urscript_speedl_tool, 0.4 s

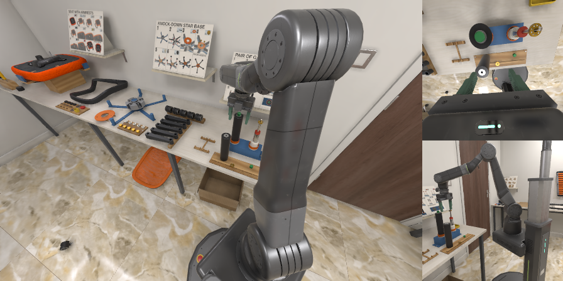R 134 446 582, 0 100 0, 90 0 -43, 72. Base. Camera 744, 0 72 70, 100 0 0

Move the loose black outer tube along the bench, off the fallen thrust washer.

speedl(in_tool([-0.076, -0.094, 0.120, 0.00, 0.00, 0.00]), a=5)
rq_move(88)
set_base([0.000, 0.000, 0.000])
